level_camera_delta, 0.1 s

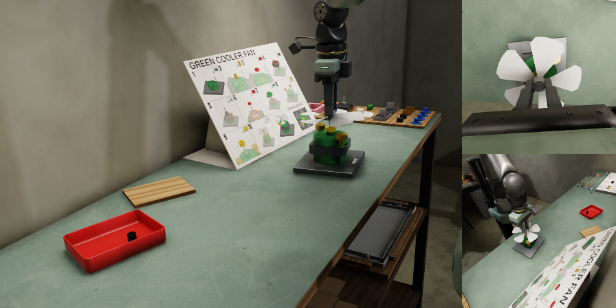R 219 262 1043, 0 100 0, 43 0 90, 20. Base. Camera 404, -2 33 95, 100 7 0

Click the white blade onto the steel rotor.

R500505500500500500480 B500500500
